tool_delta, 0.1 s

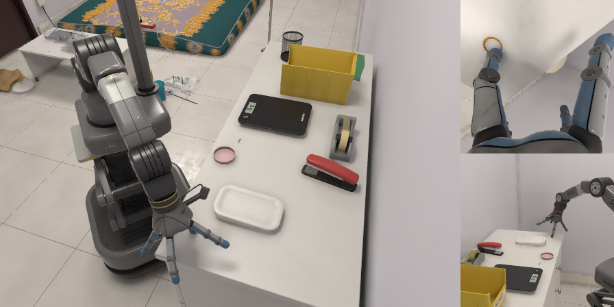R -111 649 343, 21 92 -33, -13 -31 -94, 126, tips 0 -73 123, 95 0 110, 0 72 123, -95 0 110. Camera 683, -1 71 70, 100 2 0

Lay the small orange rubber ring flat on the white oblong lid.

R503499490499500499490t500510500i502500499m500488500r498500499
